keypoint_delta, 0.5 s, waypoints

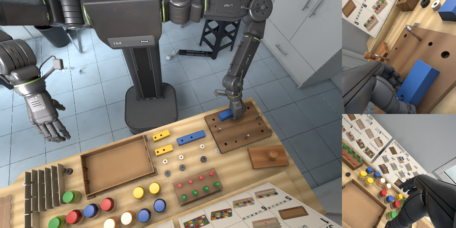R -320 483 211, 0 100 0, 34 0 -94, 81, tips 13 -10 103, 18 89 104, 3 90 105, -11 90 102, -24 88 86. L 316 842 409, 20 97 15, -27 -9 96, 36, tips 15 -3 105, 19 -59 104, 6 -45 107, -9 -36 47, -18 -35 43. Base. Camera 845, -1 90 44, 100 1 0

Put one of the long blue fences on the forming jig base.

R501500500t500500500i500500500m500500500r500500500 L503499498504501486496499515t496478498i500500500m497520488r500500500l500500500 B500500500
